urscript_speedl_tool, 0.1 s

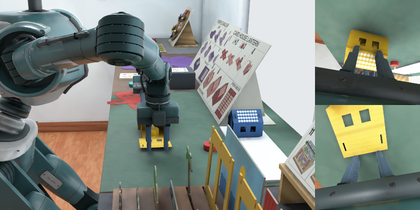R 1 443 1006, 0 100 2, 100 0 10, 35. L -17 404 1175, 6 79 -61, 100 0 10, 35. Base. Camera 462, 0 31 95, 100 0 0

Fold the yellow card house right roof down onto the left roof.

speedl(in_tool([0.015, 0.005, -0.035, 0.01, 0.67, 0.02]), a=5) # right
rq_move(173) # right
speedl(in_tool([0.000, 0.000, 0.000, 0.00, 0.00, 0.00]), a=5) # left
rq_move(174) # left
set_base([0.000, 0.000, 0.00])
